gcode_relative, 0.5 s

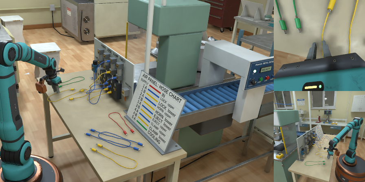R 524 274 18, 22 3 -97, 16 -99 0, 20. Camera -533 -1411 984, 68 59 -44, 68 -73 5

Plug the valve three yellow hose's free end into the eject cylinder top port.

G91 G1 X1.0 Y-22.3 Z49.4 A0.4 B-1.9 C-34.9 S26.8
